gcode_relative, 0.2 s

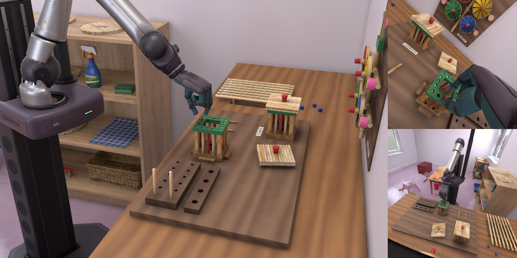R 488 259 164, 8 4 -100, 88 46 9, 7, tips 15 31 124, 15 62 126, 7 43 74, -10 40 66, -22 39 60. Base. Camera 1224 -633 684, -58 68 -45, 76 65 0

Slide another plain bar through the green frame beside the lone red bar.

G91 G1 X0.1 Y-0.4 Z-10.4 A0.0 B0.0 C0.0 S6.5
